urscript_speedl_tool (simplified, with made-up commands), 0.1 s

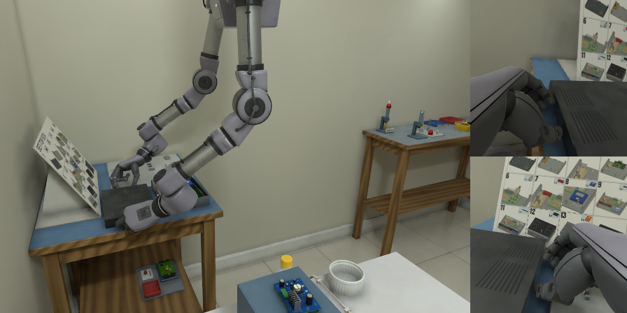R -418 550 1155, -3 82 -57, -94 -22 -26, 36, tips 15 21 124, 23 72 125, 5 72 125, -11 40 66, -27 38 59. L -318 552 918, -39 71 59, 87 6 49, 36, tips 15 -21 124, 23 -72 126, 5 -72 125, -11 -40 66, -27 -38 60. Base. Camera 566, 0 34 94, 100 -1 0

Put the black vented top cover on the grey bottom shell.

right: speedl(in_tool([0.011, -0.001, 0.005, 0.00, 0.00, 0.00]), a=5)
right: rq_move(159)
right: set_thumb([0.000, 0.000, 0.000])
right: set_index([0.000, 0.000, 0.000])
right: set_middle([0.000, 0.000, 0.000])
right: set_ring([0.000, 0.000, 0.000])
right: set_little([0.000, 0.000, 0.000])
left: speedl(in_tool([0.012, 0.004, 0.012, 0.00, 0.00, 0.00]), a=5)
left: rq_move(160)
left: set_thumb([0.000, 0.000, 0.000])
left: set_index([0.000, 0.000, 0.000])
left: set_middle([0.000, 0.000, 0.000])
left: set_ring([0.000, 0.000, 0.000])
left: set_little([0.000, 0.000, 0.000])
set_base([0.000, 0.000, 0.00])
